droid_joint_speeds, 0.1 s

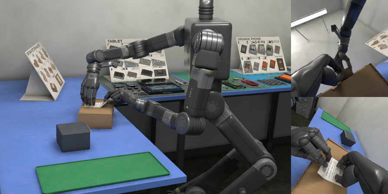R joints 68 28 -75 80 92 -59 -43, 503 -33 84, 1 2 -100, 8 100 2, 22, tips 11 29 123, 21 65 125, 4 66 125, -12 67 122, -28 69 109. L joints 10 5 -62 90 -100 -65 100, 441 -35 93, 94 3 -34, -34 -1 -94, 0, tips 15 -40 124, 23 -50 126, 6 -51 125, -10 -43 56, -22 -42 50. Torso joints 283. Base. Camera 290 1723 623, -2 -96 -28, -100 1 4

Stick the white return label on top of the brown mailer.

[-0.05, 0.03, -0.03, 0.10, -0.07, 0.06, 0.07, 0.75, 0.009, 0.004, -0.002, 0.000, 0.000, 0.000, 0.000, 0.000, 0.000, 0.000, 0.000, 0.000, 0.000, 0.000, 0.000, 0.00, 0.00, 0.00, 0.00, 0.00, 0.00, 0.00, 1.00, 0.000, 0.000, 0.000, 0.000, 0.000, 0.000, 0.000, 0.000, 0.000, 0.000, 0.000, 0.000, 0.000, 0.000, 0.000, -0.001, 0.000, 0.000, 0.00]
